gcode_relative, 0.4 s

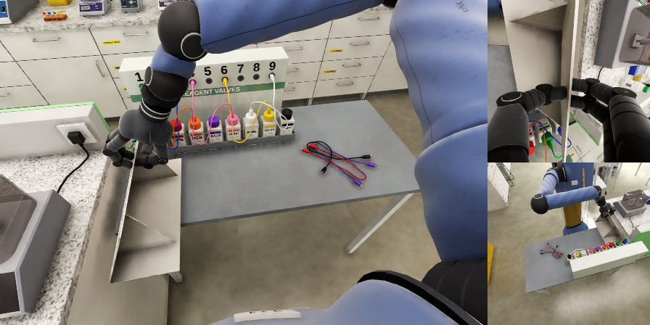R 573 159 1047, 6 54 -84, 8 83 55, 0, tips 0 -13 158, 15 8 160, -15 8 159. Base. Camera 132 -23 1507, 62 -16 -77, -25 -97 0

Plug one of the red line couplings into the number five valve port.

G91 G1 X-0.4 Y0.9 Z-8.8 A-2.6 B0.3 C0.1 S0.0
